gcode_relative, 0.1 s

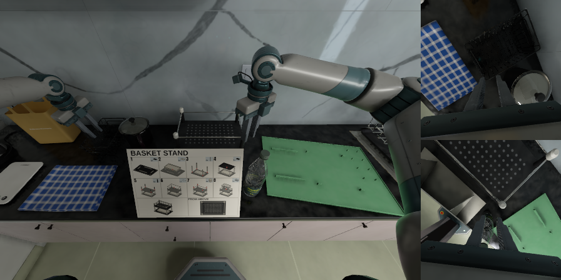R 549 -142 1125, 0 0 -100, 58 -82 1, 30. L 669 550 1030, 15 -3 -99, 93 -34 15, 30. Base. Head 0 46. Camera 137 2 1530, 69 0 -72, 0 -100 0

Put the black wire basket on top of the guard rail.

T2 G91 G1 X-4.7 Y18.7 Z-7.6 A-0.4 B-0.3 C3.6 S29.8
